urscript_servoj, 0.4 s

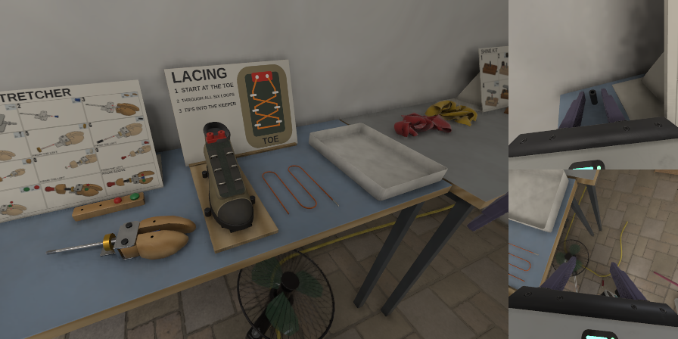R joints 144 78 -120 130 -86 93 103, 387 -352 145, 33 -11 -94, -78 -59 -20, 84. L joints 71 73 -91 34 155 -26 119, 573 806 26, 83 26 -50, 30 -95 0, 40. Torso joints 241. Base. Head 4 36. Camera 158 7 427, 81 6 -58, 8 -100 0
servoj([2.5090, 1.3692, -2.0982, 2.2742, -1.5093, 1.6307, 1.8063]) # right
rq_move(88) # right
servoj([1.2391, 1.2782, -1.5918, 0.5935, 2.7105, -0.4504, 2.0755]) # left
rq_move(175) # left
set_torso([0.241])
set_base([0.000, 0.000, 0.0000])
set_head([0.0756, 0.6201])

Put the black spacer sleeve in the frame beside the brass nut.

servoj([1.2404, 1.2790, -1.5938, 0.5954, 2.7089, -0.4488, 2.0782]) # left
rq_move(255) # left
set_base([0.000, 0.000, -0.0002])
